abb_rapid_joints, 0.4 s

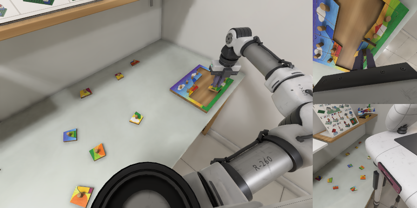R joints 83 100 -90 82 100 -91 10, 679 -389 55, 0 0 -100, -18 -98 0, 11. Torso joints 481. Base. Camera 245 -14 508, 62 -11 -77, -18 -98 0
MoveAbsJ [82.8,100.0,-90.1,81.5,100.0,-91.3,9.5], vmax, fine, tool0;
g_MoveTo 10.7;
Set_torso [481.4];
Set_base [0.0,0.0,0.0];

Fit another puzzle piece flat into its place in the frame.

MoveAbsJ [82.7,99.8,-90.3,81.5,99.7,-91.2,9.5], vmax, fine, tool0;
g_MoveTo 0.0;
Set_base [-0.2,-0.1,0.0];
